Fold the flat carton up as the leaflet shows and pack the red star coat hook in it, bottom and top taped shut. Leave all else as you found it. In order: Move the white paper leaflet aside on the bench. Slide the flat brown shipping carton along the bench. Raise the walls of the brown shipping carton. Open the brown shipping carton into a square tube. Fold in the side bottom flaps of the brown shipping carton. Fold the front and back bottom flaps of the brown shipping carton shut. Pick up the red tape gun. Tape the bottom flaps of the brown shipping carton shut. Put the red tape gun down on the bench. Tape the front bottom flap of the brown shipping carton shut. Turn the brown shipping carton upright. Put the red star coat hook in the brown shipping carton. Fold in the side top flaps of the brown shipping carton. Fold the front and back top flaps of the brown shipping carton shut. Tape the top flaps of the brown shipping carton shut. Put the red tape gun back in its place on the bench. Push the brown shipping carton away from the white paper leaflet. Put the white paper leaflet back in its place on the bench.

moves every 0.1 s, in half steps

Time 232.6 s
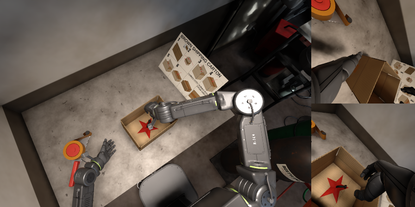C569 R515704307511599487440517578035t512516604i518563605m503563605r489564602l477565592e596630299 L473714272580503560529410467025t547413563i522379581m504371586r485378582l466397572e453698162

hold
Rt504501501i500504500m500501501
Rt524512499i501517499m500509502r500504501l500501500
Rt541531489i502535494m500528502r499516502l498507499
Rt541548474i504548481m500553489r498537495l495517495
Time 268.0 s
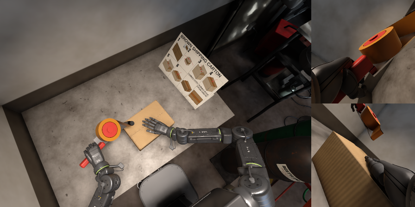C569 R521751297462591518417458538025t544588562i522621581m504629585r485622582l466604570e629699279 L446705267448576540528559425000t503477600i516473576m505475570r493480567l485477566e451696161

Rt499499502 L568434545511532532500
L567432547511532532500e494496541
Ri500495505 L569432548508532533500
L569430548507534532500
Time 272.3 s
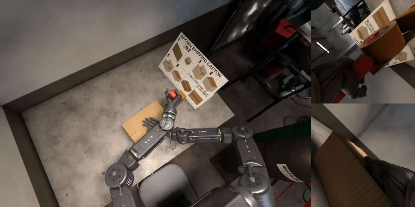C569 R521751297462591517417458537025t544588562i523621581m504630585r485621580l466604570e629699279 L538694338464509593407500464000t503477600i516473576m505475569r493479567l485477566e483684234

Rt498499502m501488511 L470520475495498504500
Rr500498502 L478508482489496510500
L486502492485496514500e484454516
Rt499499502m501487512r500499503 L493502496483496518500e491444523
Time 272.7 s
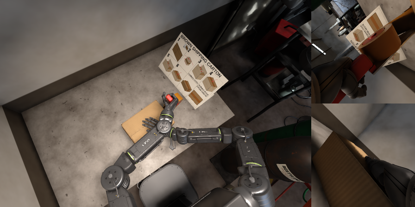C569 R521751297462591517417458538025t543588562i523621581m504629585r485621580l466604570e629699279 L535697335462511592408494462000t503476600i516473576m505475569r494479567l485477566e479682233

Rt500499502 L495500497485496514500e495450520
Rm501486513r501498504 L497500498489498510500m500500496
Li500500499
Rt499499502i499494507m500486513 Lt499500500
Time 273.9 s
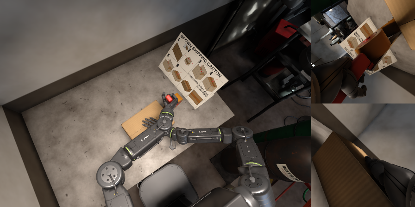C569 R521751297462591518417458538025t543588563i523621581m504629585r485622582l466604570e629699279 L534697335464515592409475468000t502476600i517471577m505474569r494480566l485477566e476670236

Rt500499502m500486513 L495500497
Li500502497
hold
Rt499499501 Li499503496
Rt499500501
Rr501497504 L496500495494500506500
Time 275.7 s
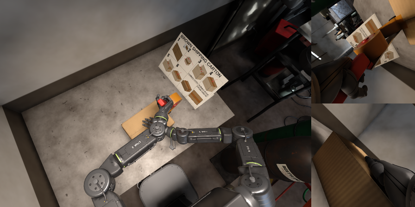C569 R521751297462591518417458537024t543588562i522621581m503629585r485622582l466604570e629699279 L526689328464514592407486465000t504478601i517470577m505474570r494480566l485477566e466671229

Ri499495505 L447496459510502487500
L442504456511502486500e454540437
Ri499494507 L442510456510502487500e456534437
Ri500495506m500486513 L453510462
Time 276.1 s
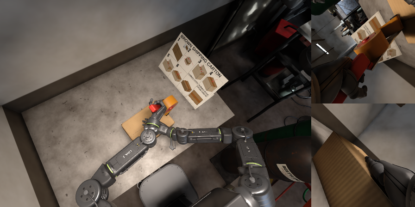C569 R521751297462591518417458537024t543588563i522621582m503629585r485622581l466604570e629699279 L517688321465511593406498465000t503478601i516471576m505474570r494480566l485477566e459678219

L469508477
Rr501497504
L495506497499500502500l502499497
Rt500500499i500495505m501486513
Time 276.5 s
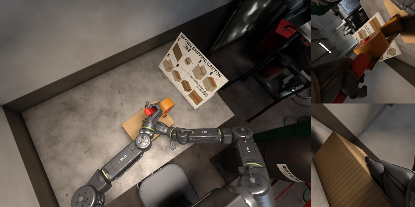C569 R521751297462591518417458537025t542588563i522621581m503629585r485622581l466604570e629699278 L514688318466510593406500466000t503478601i516471576m505474570r494480566l485477566e456679215

Rr501497503
R504516498i500495505r501498503
R504496498t503500500
R502468497t504500500i500495504r501497503
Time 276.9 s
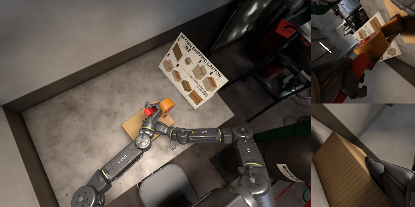C569 R521751297462591518417458538024t543588562i522620582m504628586r485622582l466604570e629699279 L514688318466510593406500465000t503478600i516471576m505474570r493480566l484477566e456679215

R502452497i500495503r501498502
R503448495m500488510r500501498
R522458471t501500500i500502497m500493505
R545470443i500505495m500507494r499502498
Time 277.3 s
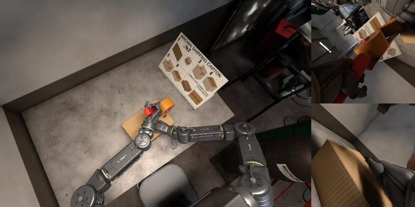C569 R522743296465592516416462538015t547588562i522615586m504614599r486621583l466604570e630694282 L513688319466510593406500466000t503478600i516471576m505474570r493480566l484477566e456679215

R565484418494498490500i500504497m500511491e552480487 L501504498
R571496408491496480500t499500500i500503497m500511491e546474493
R555518428491496480500m500507493
R530540457494496487500m500505495
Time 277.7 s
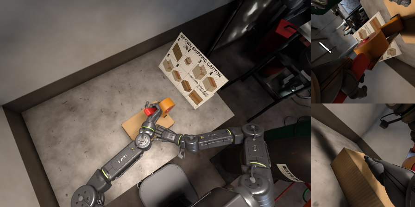C569 R533742283472595513413469538023t546588562i522620582m504626589r485622582l466604570e638690280 L514688319466510593406500466000t503478600i516471576m505474570r493480566l484477566e456679215

R510558483497498493500
R502562492t501500500 L498504496
R502548497 L486508489499498502500
Rm500497503r500501499 L469510477501496498500
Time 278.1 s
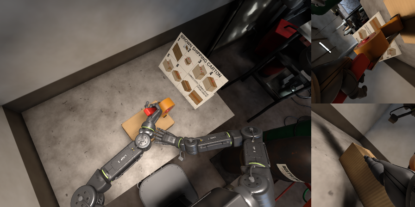C569 R534750281473596512412471538027t547587562i522622579m504632582r485624580l466604570e638694277 L514688319466510593406500466000t503478600i516471576m505474570r493480566l484477566e456679215

Ri501498502m500496505 L454514468502496497500
Ri500495506m500494507r500497504l500499501 L445514463503498495500
Ri501494508m500494507r500496505 L441514458505498496500
Rr500495506l500499501 L439514454506498494500
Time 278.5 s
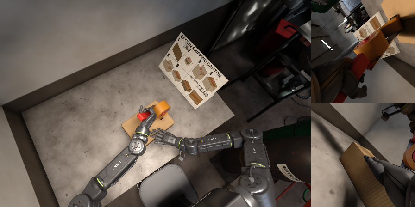C569 R534751281471595513413469537030t547587562i522625575m503634579r485626576l466605569e639695276 L505690313465509593407505464000t503478600i516471576m505474570r493480566l484477566e452683206

Ri501493509m500493508r501494507l500498502 L436518450507500492500
R501514498i501493509m500493509 L431518445507500492500
Ri501492510m500492509r501494507l500497503 L424520441508500491500
Ri501493508m500492510r501494507l500497503 L416522434510500492500
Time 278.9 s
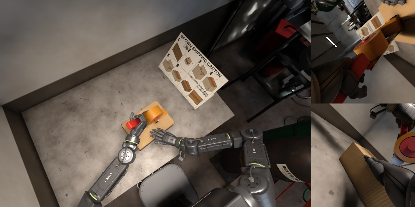C569 R534751281471595513413468537029t547587562i522624577m503633579r485625577l466604570e639695276 L495691304465507593407513464000t503478600i516471576m505474570r493480566l484477566e449689192

Ri501491510r501493508 L411524431511500490500
Ri501490511m500491511 L408524429511500490500
Ri501491510r501493508l501497503 L408526429510498487500
Rm501490511r501493508 L406528428509498489500
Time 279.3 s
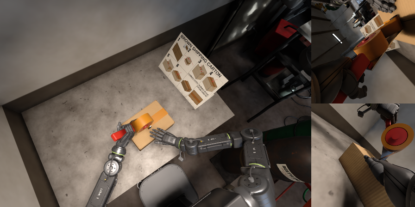C569 R534751281471595513413468537028t547587562i522623578m503632581r485624578l466603571e639695276 L480694293466504594409523466000t503478600i516471576m505474570r493480566l484477566e453699173

Ri501491510m501490512r501492509l501497503 L406530428509498489500
Ri501490511m501489512r501492509 L404530426511498490500
Rm501488513r501491509l500498503 L408530429511498490500
Ri501489511m501487514r501491510 L414528433511498490500
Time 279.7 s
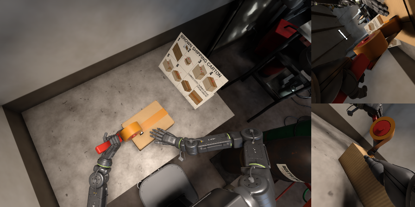C569 R534750281470595514413467537027t547587562i522623579m504632582r485623579l467602572e639695276 L467698282466501594411532468000t503478600i517470577m505474570r493480566l484477566e463708158

Ri501489512m501486514r501491510 L422526439510498492500
Ri502489512m501486514r501491510l500499501 L431524447507496492500
Ri502489511r501490510 L444522457509498489500
Ri502488511m501486514l501500500 L455520466513498487500e537526496
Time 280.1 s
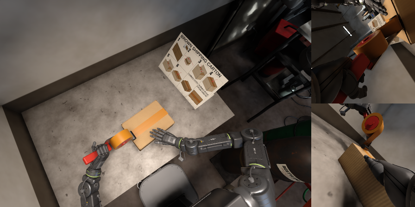C569 R534750281470594514413467537026t547587562i522622580m504631584r485622581l466602573e639695276 L454701272466497594414541470000t503478601i517470577m505474570r493480566l484477566e468711153

Ri501487512m501485514r502490510 L467516478516500484500e540530510
Ri502489511 L478512487517500482500e538528518
Rl500501499 L489504496517502482500
Rm501485514 L494498499515502483500i500500499
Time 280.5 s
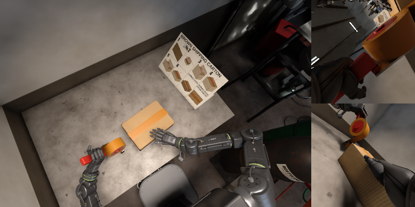C569 R534750281470594514413467537026t547587562i523621581m504630584r485622582l467602573e639695276 L448704268466491594419553475000t501478600i516473573m505473569r493479566l484475567e475715155

Ri501489510l499501499 L497496501512502488500t502497500l502502495
Ri501488510 L500498500
Rm500484514
Ri501489510 Lm500499496
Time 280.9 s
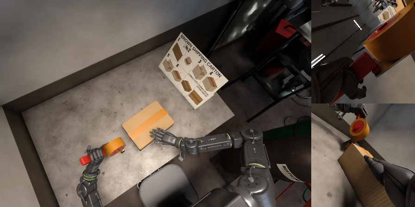C569 R534750281470594514413466537025t547587562i523620581m504630585r485622582l466603572e639695276 L448703268466488593421557479000t502478600i516473573m505473569r493479566l484475567e477717157

Ri501489510
Rm500484514
hold
Rm500484515
L503498502499500497500
Ri501489511m500483515
hold
